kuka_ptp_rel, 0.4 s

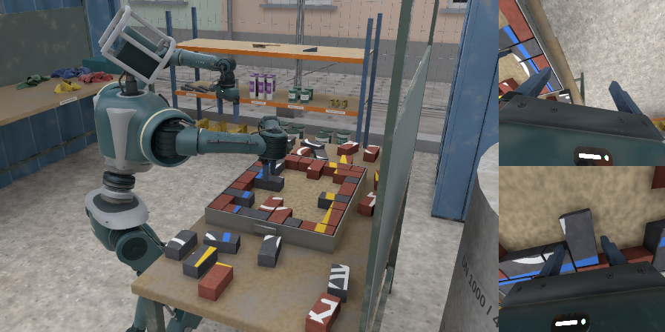R joints 85 37 -94 94 -94 84 117, 484 -162 78, -1 -1 -100, -86 -51 1, 68. L joints 120 28 -110 92 -64 85 -122, 473 112 254, 0 0 -100, 0 100 0, 110. Torso joints 368. Base. Camera -469 -1368 811, 53 74 -41, 81 -58 0

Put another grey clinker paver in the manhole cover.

R: PTP_REL {A1 3.87, A2 13.05, A3 2.27, A4 13.21, A5 2.86, A6 4.27, A7 -13.04}
L: PTP_REL {A1 0.03, A2 -0.03, A3 0.01, A4 0.02, A5 0.01, A6 0.01, A7 0.05}
